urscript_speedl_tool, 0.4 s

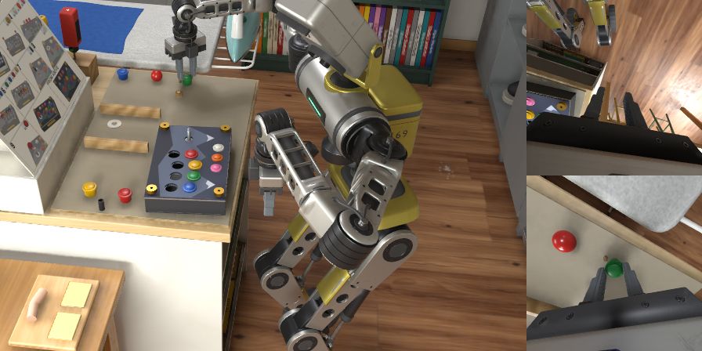R -184 1166 1821, 0 100 0, 81 0 58, 30. L 51 1055 1144, 0 100 0, 2 0 -100, 34. Base. Camera 2071, 2 65 76, 100 -4 0

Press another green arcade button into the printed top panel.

speedl(in_tool([0.000, 0.000, 0.001, 0.00, 0.00, 0.00]), a=5) # right
rq_move(229) # right
speedl(in_tool([0.000, 0.000, 0.000, 0.00, 0.00, 0.00]), a=5) # left
rq_move(176) # left
set_base([0.000, 0.000, 0.000])
